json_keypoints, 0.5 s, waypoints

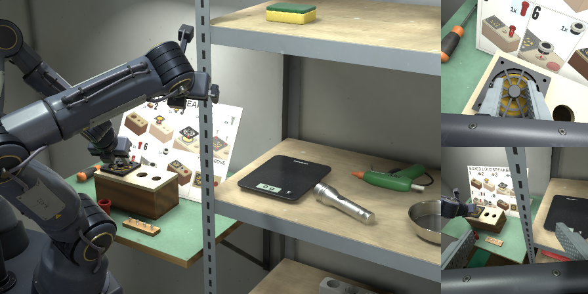R 298 -283 480, 72 48 -50, 51 -86 -9, 110. L 521 187 128, 60 29 -74, 44 -90 0, 30. Base. Camera -610 -1095 876, 72 57 -39, 62 -79 -2
{"right": {"points": [211.6, -341.0, 539.7, 265.0, -227.4, 486.1, 331.2, -338.6, 474.1]}, "left": {"points": [449.5, 152.0, 216.9, 532.6, 164.8, 127.7, 510.3, 209.7, 127.5]}, "base": [0.0, 0.0, 0.000]}

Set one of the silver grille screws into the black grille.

{"right": {"points": [211.3, -340.8, 539.8, 264.7, -227.3, 486.2, 331.0, -338.5, 474.2]}, "left": {"points": [445.0, 139.7, 236.1, 524.2, 154.7, 143.8, 499.4, 198.3, 143.3]}, "base": [0.1, 0.0, 0.000]}
